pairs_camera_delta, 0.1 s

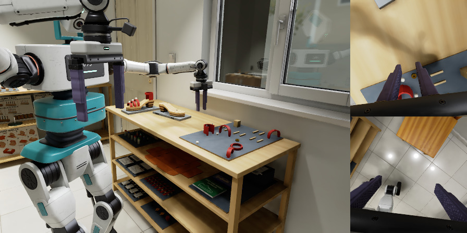R -185 -18 603, -1 96 28, -41 25 -88, 128. L 159 -50 1425, 3 95 31, 90 -16 40, 34. Base. Camera 472, 1 -96 -28

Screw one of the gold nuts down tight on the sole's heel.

R: position x=+0 y=+1 z=+0 rotation rx=+0.1 ry=+0.0 rz=+0.0 | L: position x=+32 y=+22 z=-38 rotation rx=-1.4 ry=+1.3 rz=+2.2 | base forward=+0 left=+0 turn_left=+0.0
